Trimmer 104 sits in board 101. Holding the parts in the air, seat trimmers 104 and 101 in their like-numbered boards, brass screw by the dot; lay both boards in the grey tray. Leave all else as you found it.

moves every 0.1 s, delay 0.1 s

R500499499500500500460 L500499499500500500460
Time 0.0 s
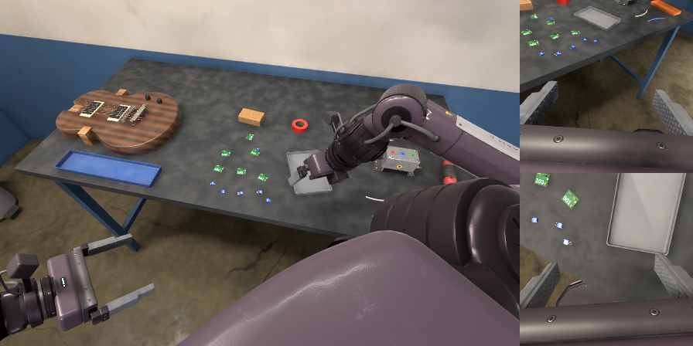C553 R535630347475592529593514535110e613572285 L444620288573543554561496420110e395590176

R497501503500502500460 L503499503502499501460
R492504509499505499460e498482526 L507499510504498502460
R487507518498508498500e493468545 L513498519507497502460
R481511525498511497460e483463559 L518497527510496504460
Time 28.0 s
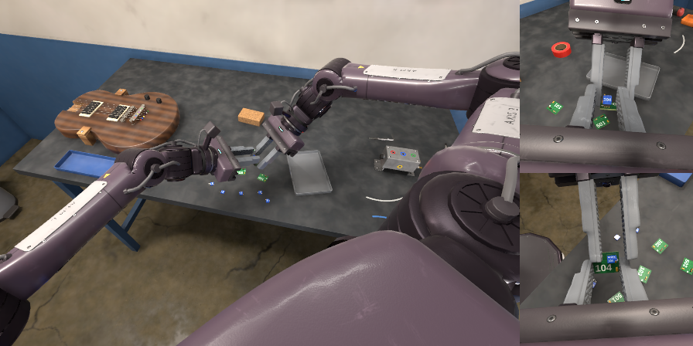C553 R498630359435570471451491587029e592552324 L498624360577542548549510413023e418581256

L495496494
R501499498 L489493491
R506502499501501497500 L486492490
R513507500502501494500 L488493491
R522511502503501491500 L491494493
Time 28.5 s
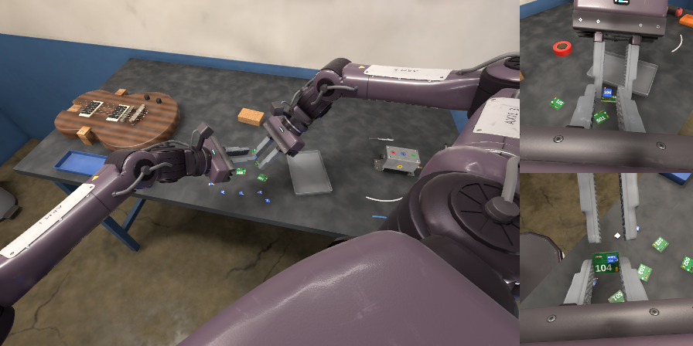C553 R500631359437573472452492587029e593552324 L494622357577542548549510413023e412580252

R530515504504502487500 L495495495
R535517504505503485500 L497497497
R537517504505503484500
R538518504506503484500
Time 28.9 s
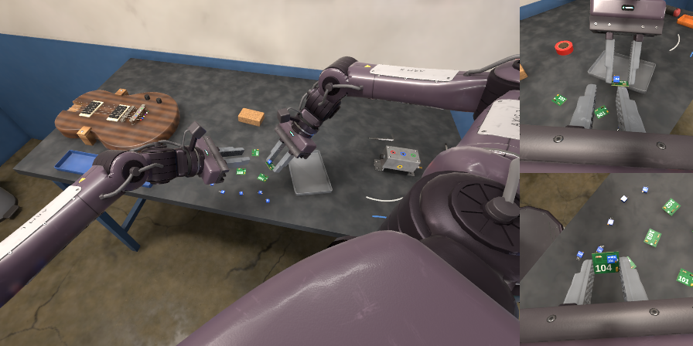C553 R512637361449583478453495588029e595552322 L491620356577542548549510413023e411580251

R538518505506503483500
R538518504506503483500
R537518504506504484500
R534517504505503486500
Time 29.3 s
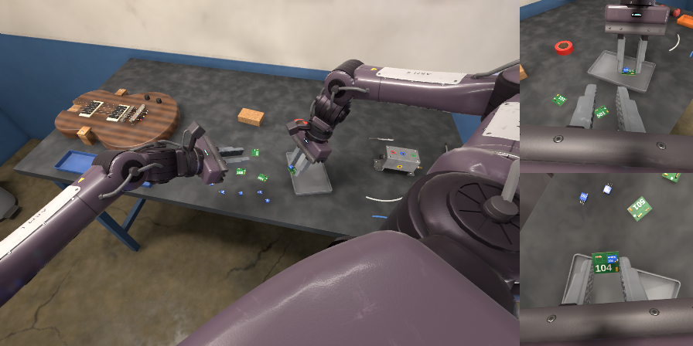C553 R531647364473596489457499590029e597553320 L491620356577542548549510413023e411580251

R529516503505503488500
R519515502504502492500
R511514500502501495500
R505512499
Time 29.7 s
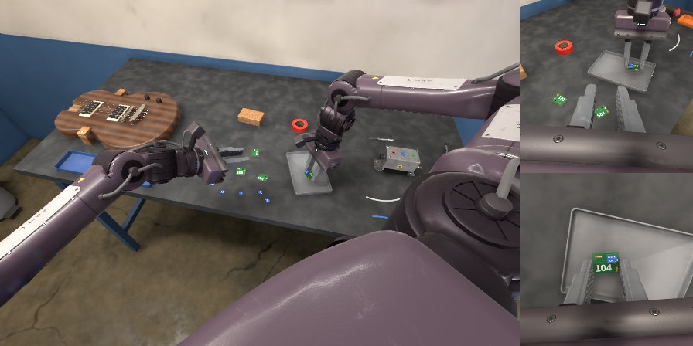C553 R542654366488599496461499592029e596553321 L491620356577542548549510413023e411580251

R501509499
R499506499
R500504498
R500502498
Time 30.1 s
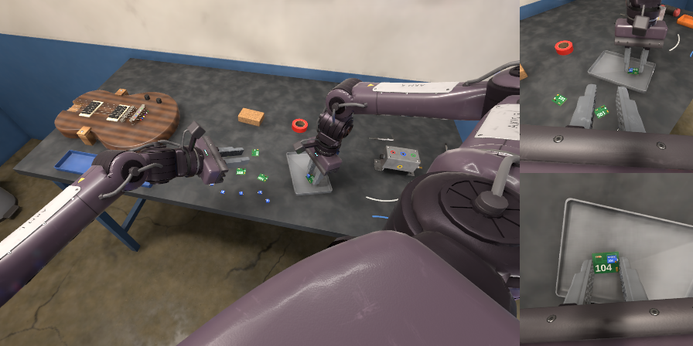C553 R542658366489599496461500592029e595553321 L491620356577542548549510413023e411580251

hold
hold
R500497499500500500512
hold
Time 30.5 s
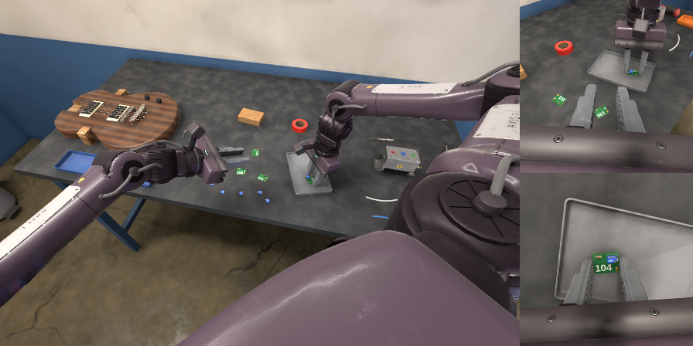C553 R543659366489599496461500592029e595554322 L491620356577542548549510413023e411580251

hold
R500498499
hold
hold
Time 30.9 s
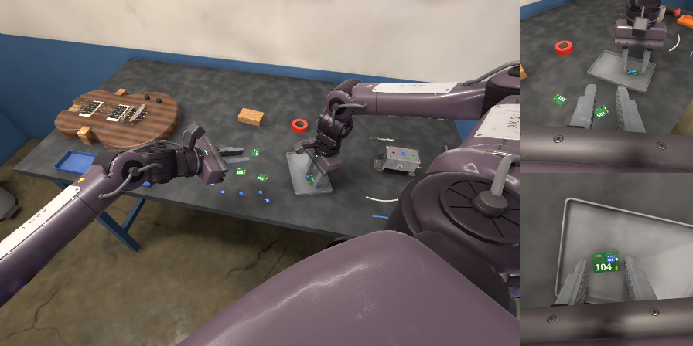C553 R543658366489599496461500592041e595553321 L491620356577542548549510413023e411580251

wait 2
R500490498501500500482 L496497496502501500500
R497480498 L492495493506502499500
R487473495500502501500 L487493490510503498500
R475471492499504502500 L484491489512505498500
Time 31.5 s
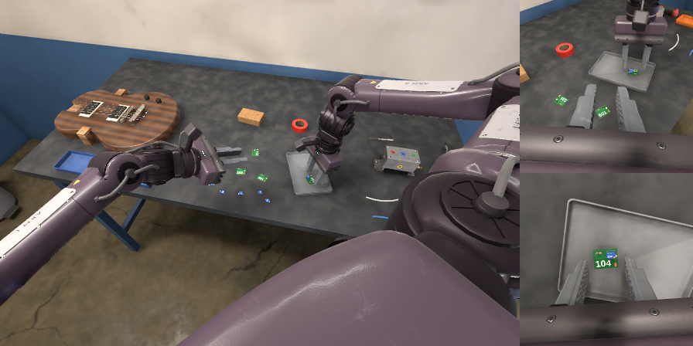C553 R542654366489599497461499592041e597553320 L489619355578540548547513413023e409580249

R462475490499506502500 L480489488514505498500
R453482488499507503500 L479489487515505498500
R450488488499507503500e480497519 L479489486516504498500
R449493487499507504500e476496521 L480489486517504498500e491507482
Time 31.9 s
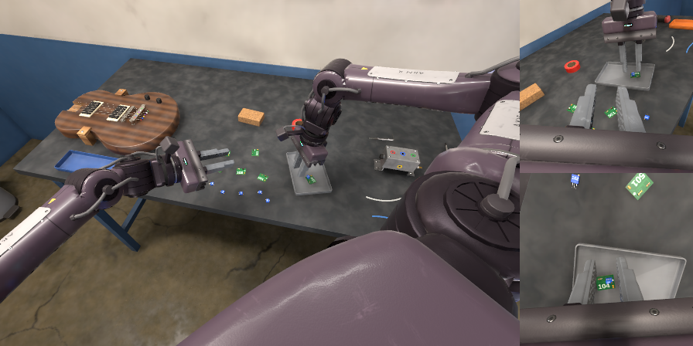C553 R524643361485599497470499595023e592552325 L480615350583525550541532415023e401582240

R449501486499507504500 L480489486516504498500
R450507487499507504500 L480489486516503498500
R451513487499507504500 L482489488514502498500
R453516488499507504500 L485492490511502498500
